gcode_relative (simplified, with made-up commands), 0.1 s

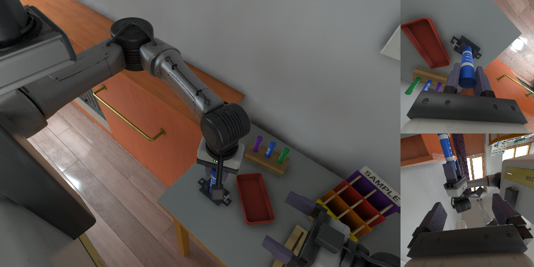R 370 -215 192, -16 98 -9, -99 -16 0, 94. L 389 -35 128, 0 0 -100, -47 88 0, 29. Base. Camera 148 -204 650, 44 43 -79, 72 -70 2

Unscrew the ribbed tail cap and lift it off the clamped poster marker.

T2 G91 G1 X0.0 Y0.0 Z0.0 A-0.1 B0.1 C11.8 S19.0
